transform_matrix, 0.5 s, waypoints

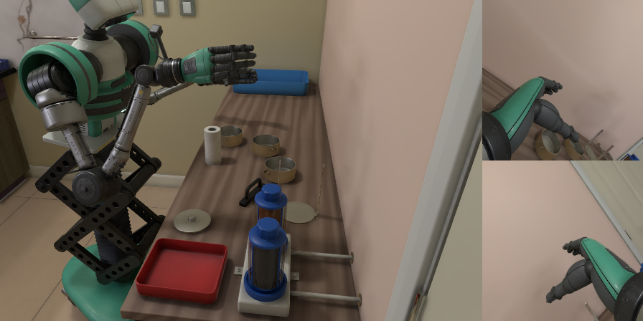R 540 -172 441, 79 61 -4, 57 -71 41, 96, tips 15 -12 123, 21 106 124, 4 106 125, -13 107 122, -28 104 102. L 425 310 241, 62 -79 -3, -77 -59 -25, 96, tips 15 12 123, 21 -106 124, 4 -106 125, -13 -107 122, -28 -104 102. Base. Camera 756 -1044 656, -21 85 -48, 97 24 0
right matrix: -0.220 0.573 0.790 0.540 0.348 -0.710 0.612 -0.172 0.912 0.409 -0.043 0.441; gripper: 0.096; thumb: 0.015 -0.012 0.123; index: 0.021 0.106 0.124; middle: 0.004 0.106 0.125; ring: -0.013 0.107 0.122; little: -0.028 0.104 0.102
left matrix: -0.177 -0.768 0.616 0.425 -0.175 -0.591 -0.787 0.310 0.969 -0.247 -0.030 0.241; gripper: 0.096; thumb: 0.015 0.012 0.123; index: 0.021 -0.106 0.124; middle: 0.004 -0.106 0.125; ring: -0.013 -0.107 0.122; little: -0.028 -0.104 0.102
base: 0.000 0.000 0.000

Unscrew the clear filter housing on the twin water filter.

right matrix: -0.220 0.574 0.789 0.540 0.348 -0.710 0.613 -0.173 0.911 0.409 -0.044 0.441
left matrix: -0.177 -0.767 0.617 0.426 -0.175 -0.592 -0.787 0.310 0.969 -0.247 -0.029 0.241
base: 0.039 -0.135 0.058
